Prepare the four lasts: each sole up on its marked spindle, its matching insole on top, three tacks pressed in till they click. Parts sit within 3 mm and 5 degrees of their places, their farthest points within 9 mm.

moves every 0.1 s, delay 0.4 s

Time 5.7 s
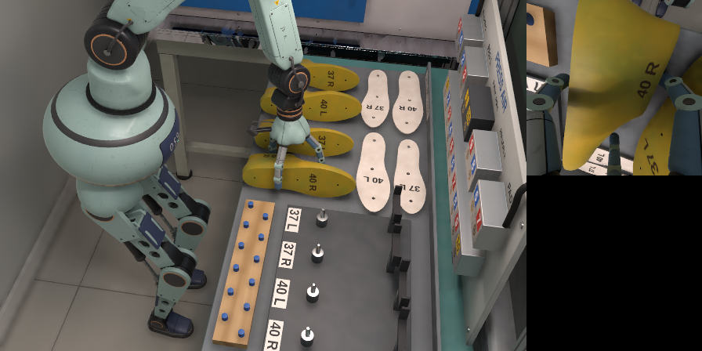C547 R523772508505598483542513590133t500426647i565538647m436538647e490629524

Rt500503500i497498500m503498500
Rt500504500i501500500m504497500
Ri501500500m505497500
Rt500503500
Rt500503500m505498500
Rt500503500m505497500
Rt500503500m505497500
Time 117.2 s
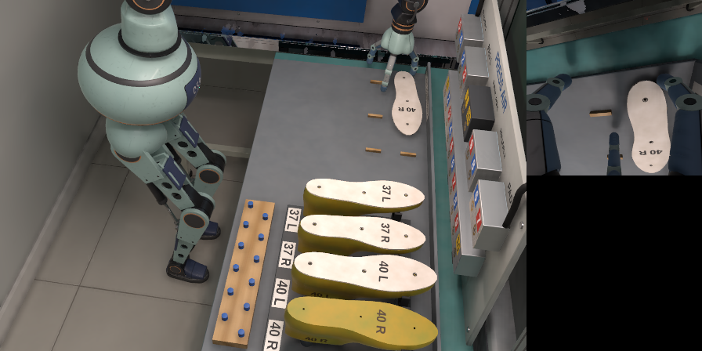C547 R597774604492600498565504424131t500426646i564537647m437536647e526673599

R501482491500502500500t500501500i496498500m504497500
R503481482500504499500i499499500m504497500
R507488474500506498500t500501500
R510496470501509497500t500503500m502499500
R512500468501511496500t500503501i496498501m504498501
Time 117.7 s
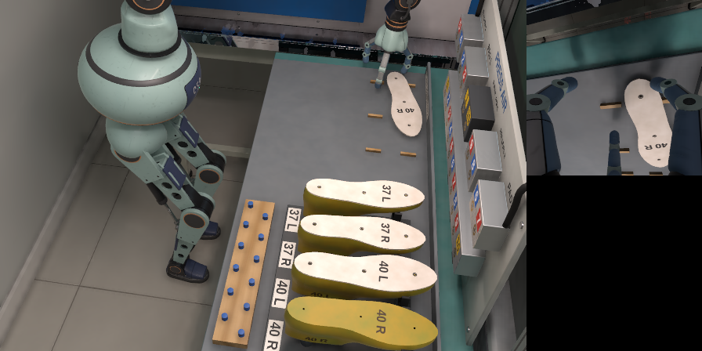C547 R593770603492600498565503424116t500434646i555532647m441534647e524665598

R512500468500511496500t500507501i489494501m511494501
R510500473500510497500t500502500i498499500m503498500
R508500479500508497500i503502499m497502499
R504500488
Rt500499500
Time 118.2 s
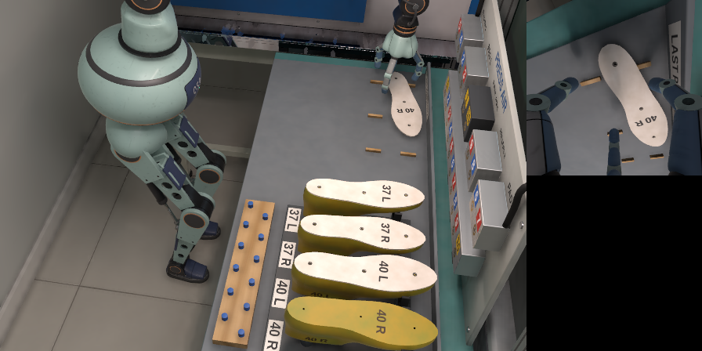C547 R598766588498600500552501415109t500436647i553531647m446531647e523663590

hold
hold
hold
R499509499t500499500i501501500m499501500
R499517497
R499520497t500499500
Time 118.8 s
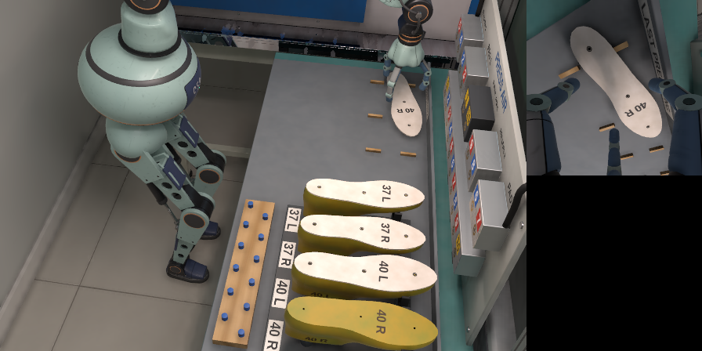C547 R601766580501600500545500411109t500437647i554531647m446531646e523664585

R500518499
R501514500i501500500
R501509500
R501504500
hold
